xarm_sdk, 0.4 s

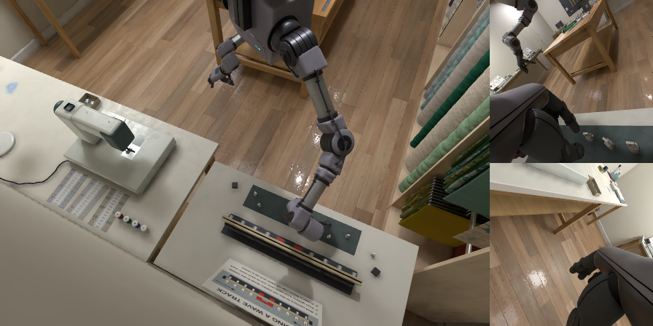R 107 -267 997, -29 -14 -95, 75 -65 -14, 96, tips 15 -12 123, 26 105 124, 5 106 125, -16 106 122, -40 102 103. L 217 539 985, -4 -13 -99, 38 91 -14, 5, tips 15 -32 124, 22 -61 125, 5 -43 75, -11 -40 66, -27 -38 60. Base. Camera 585 790 2207, -22 -42 -88, -83 55 -5
right.set_servo_cartesian([106.8, -267.4, 997.3, -171.8, 17.3, 51.6])
right.set_gripper_position(850)
right.move_thumb(15.0, -12.1, 123.1)
right.move_index(25.9, 105.5, 124.4)
right.move_middle(5.0, 106.3, 125.3)
right.move_ring(-16.1, 106.2, 121.7)
right.move_little(-39.7, 102.0, 103.2)
left.set_servo_cartesian([216.5, 538.5, 984.9, -172.1, 1.1, 157.4])
left.set_gripper_position(47)
left.move_thumb(15.2, -32.0, 124.5)
left.move_index(21.7, -61.3, 125.1)
left.move_middle(5.0, -43.3, 74.5)
left.move_ring(-11.3, -39.9, 66.5)
left.move_little(-27.1, -37.7, 59.8)
base.move(0.0, 0.0, 0.0)

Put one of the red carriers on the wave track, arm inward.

right.set_servo_cartesian([105.3, -268.4, 997.4, -171.8, 17.4, 51.6])
right.move_thumb(15.0, -12.0, 123.1)
right.move_index(25.9, 105.4, 124.4)
right.move_ring(-16.1, 106.2, 121.8)
left.set_servo_cartesian([214.9, 537.8, 984.3, -172.1, 1.1, 157.4])
left.set_gripper_position(46)
left.move_thumb(14.5, -31.6, 124.1)
left.move_index(21.4, -61.4, 125.1)
left.move_middle(5.0, -42.8, 74.2)
left.move_ring(-11.3, -39.4, 66.1)
left.move_little(-27.0, -38.2, 59.5)
base.move(12.0, 7.2, -1.7)
